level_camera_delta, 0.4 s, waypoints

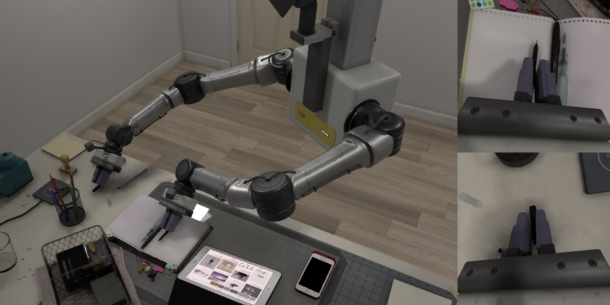R -457 1007 1128, -38 63 -68, -88 -1 47, 10. L -193 992 905, -40 64 -66, -85 0 52, 8. Base. Camera 1037, -1 62 79, 100 1 0

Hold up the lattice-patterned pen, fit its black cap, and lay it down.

R543443472491458532490 L500457507500549500492 B500500500
